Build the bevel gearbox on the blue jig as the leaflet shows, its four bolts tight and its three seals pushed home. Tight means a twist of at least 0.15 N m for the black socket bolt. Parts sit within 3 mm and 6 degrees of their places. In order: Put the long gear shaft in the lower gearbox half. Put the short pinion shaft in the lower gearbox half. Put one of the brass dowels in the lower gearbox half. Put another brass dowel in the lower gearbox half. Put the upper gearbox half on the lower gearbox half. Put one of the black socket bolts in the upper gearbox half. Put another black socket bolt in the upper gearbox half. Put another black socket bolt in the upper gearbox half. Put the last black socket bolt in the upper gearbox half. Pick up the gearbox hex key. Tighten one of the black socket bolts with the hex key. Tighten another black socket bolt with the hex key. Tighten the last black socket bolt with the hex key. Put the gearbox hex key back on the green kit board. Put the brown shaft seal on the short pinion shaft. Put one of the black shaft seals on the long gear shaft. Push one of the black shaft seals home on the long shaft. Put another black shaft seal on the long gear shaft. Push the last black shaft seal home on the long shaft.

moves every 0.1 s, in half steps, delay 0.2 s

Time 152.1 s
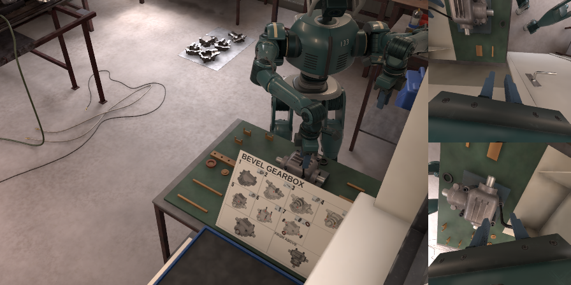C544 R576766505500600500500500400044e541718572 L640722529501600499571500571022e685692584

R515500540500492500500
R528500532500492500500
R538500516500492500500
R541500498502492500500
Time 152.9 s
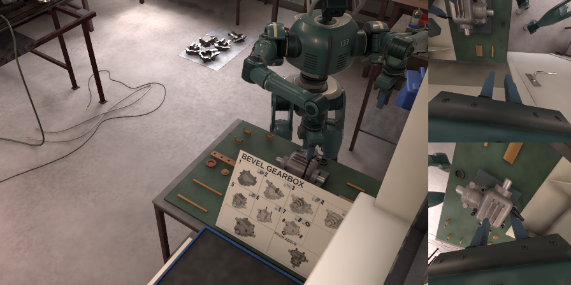C544 R581767513499600500512500401044e536717573 L640722529501600499571500571022e685692584

R472502466498490500500
R459502480498492500500
R453500499500492500500
R457500512500490500500
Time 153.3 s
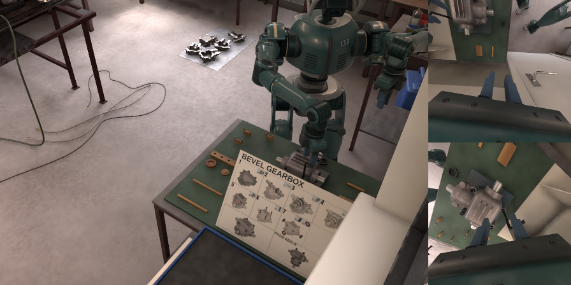C544 R580767505500600500519500402044e544719571 L640722529501600499571500571022e685692584

R480502508500480498500
R503506496503472496485
R518510489505466495500
R521512488503466494500
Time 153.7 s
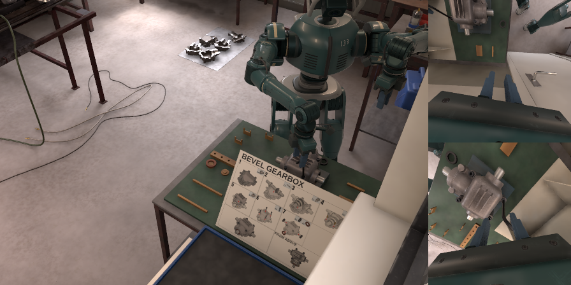C544 R572767506501600500527500404044e538719572 L640722529501600499571500571022e685692584

R519510487502464492500
R516510489502468492500
R512506492501480496500
hold
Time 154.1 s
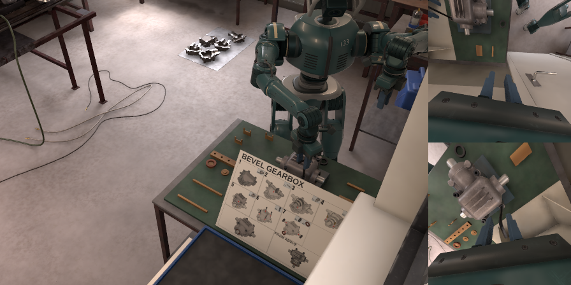C544 R576769504505600503551501414029e544721570 L640722529501600499571500571022e685692584

hold
R498500502500500500500
hold
R500500500500500500487
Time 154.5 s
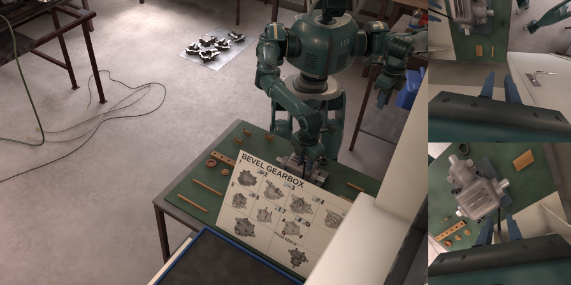C544 R577770503506600504558500419029e547722570 L640722529501600499571500571022e685692584

R498498500500498498500
R496498499501496494472
hold
hold
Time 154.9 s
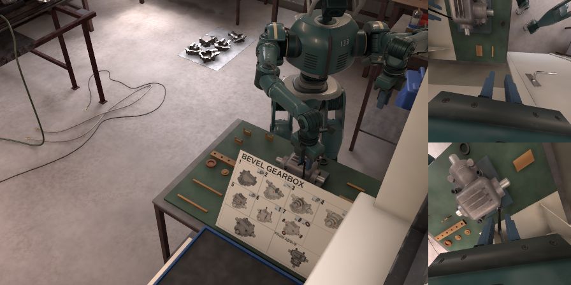C544 R577770503506600504559500419019e546722570 L640722529501600499571500571022e685692584

hold
R500502500498500502500
R506502501494500509500
R507502504493508517500
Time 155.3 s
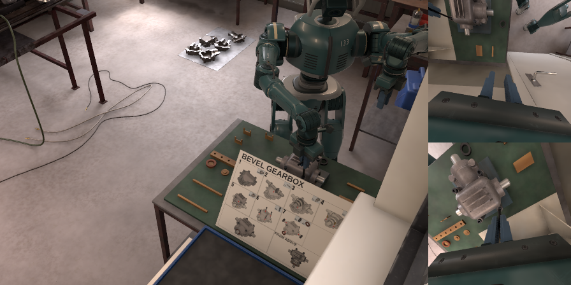C544 R577770503508600505560499420006e546722570 L640722529501600499571500571022e685692584

R507500504495544515500
R502500500499586506500
R500500500500606500500
R500500500500602500500e502490502
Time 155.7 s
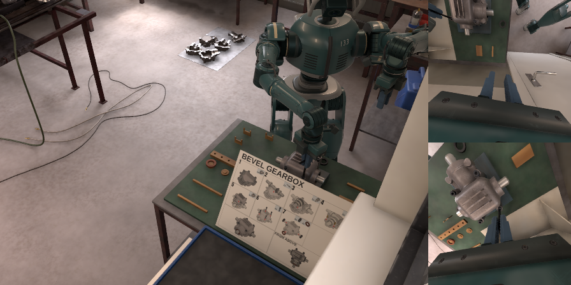C544 R578770503500600500549500413006e545721570 L640722529501600499571500571022e685692584

R500500500500566502500
hold
hold
hold
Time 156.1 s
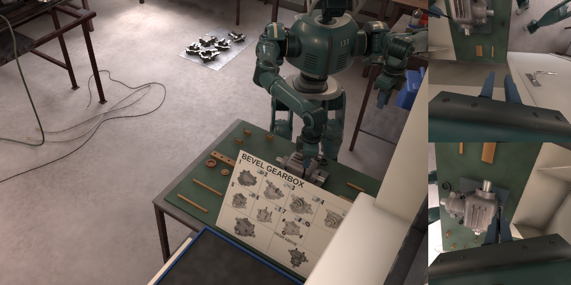C544 R578770503500600500486500401006e546719570 L640722529501600499571500571022e685692584

R500500500500524500500
R500500500498546500500
R500500500498556500500
R500500500500556500500
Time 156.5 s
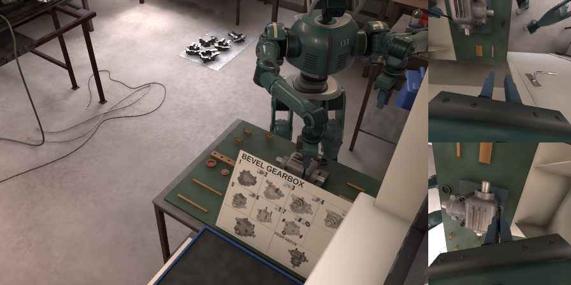C544 R578770503500600501478501402006e546719570 L640722529501600499571500571022e685692584

R500500500500558500500
R500500500500558502500
R500500500500558502500
R500500500500556500500
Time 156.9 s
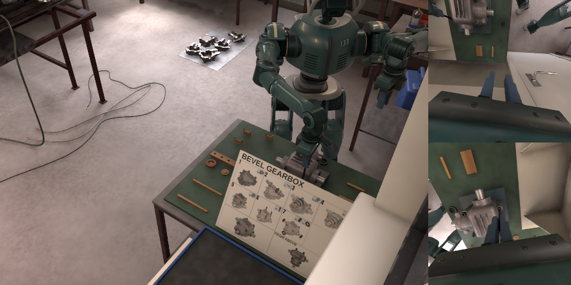C544 R578770503500600500441500420006e545719571 L640722529501600499571500571022e685692584

R500500500500498500500
hold
hold
hold
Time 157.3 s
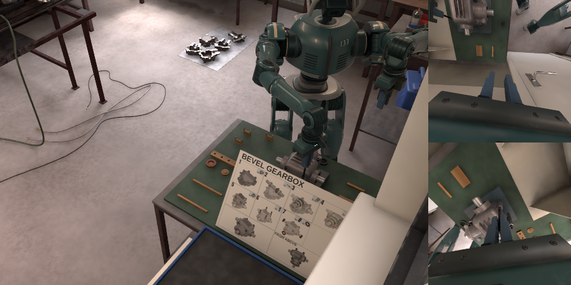C544 R578770503500600500422500437006e545719571 L640722529501600499571500571022e685692584

hold
R500488500
R498472502500498500500
R488446508500490500500
R472432519500484500500
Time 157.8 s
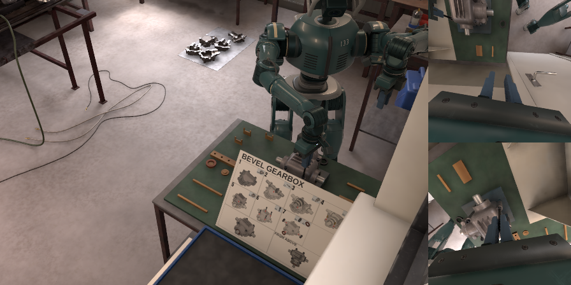C544 R578769503500600500426500433006e545719571 L640722529501600499571500571022e685692584

R446448536500480500500
R429482549500478500500
R441514541502482500500
R464528526502488500500
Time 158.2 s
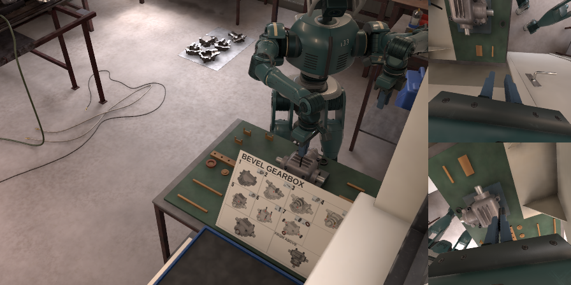C544 R572757507500600500433500426006e538713574 L640722529501600499571500571022e685692584

R486524511502494500500
R495510503
hold
hold
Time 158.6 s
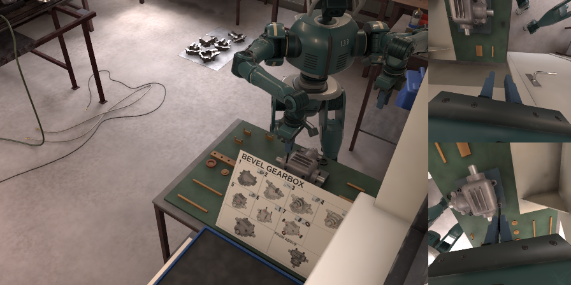C544 R563761513500600500441500420006e526714578 L640722529501600499571500571022e685692584

R502516500
R502530500500502500500
R500532500
R500522500
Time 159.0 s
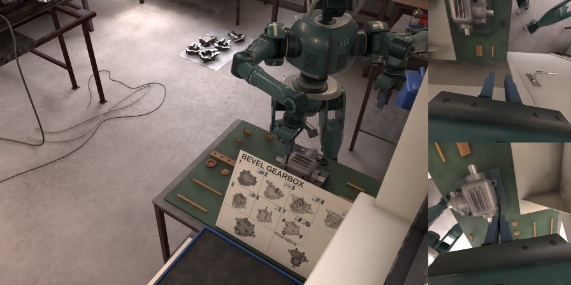C544 R564763514500600500441500420006e525714578 L640722529501600499571500571022e685692584

R500514500
R500510500
R500510500
hold
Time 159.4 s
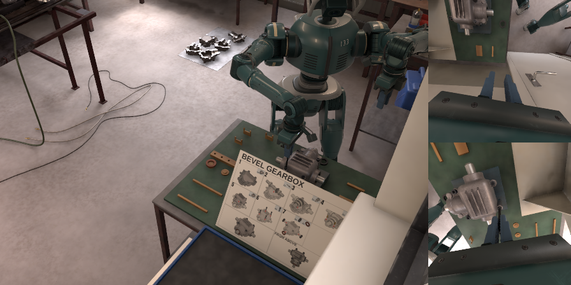C544 R564767514500600500440500420006e525716577 L640722529501600499571500571022e685692584

hold
R498504500
R498498500
R498498498
R498498498
R498498498
